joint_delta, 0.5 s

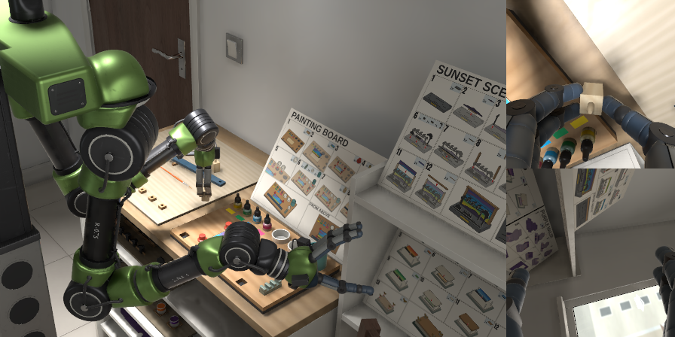R joints 46 -20 141 1 -58 -1, 397 -549 1130, 68 -69 24, -17 17 97, 126, tips 0 -75 146, 12 74 147, -12 74 147. L joints -17 10 109 -32 -99 -127, 521 136 904, -5 -6 -100, 68 73 -7, 17, tips 0 18 145, 12 -16 146, -12 -16 147. Torso joints 621. Base. Camera -433 -1213 1952, 55 66 -51, 77 -64 1

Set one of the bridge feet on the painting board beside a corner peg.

R499500500500500500500t500500500i500500500m500500500 L404375649600569307485t500491497i500508497m500507498 B500500500
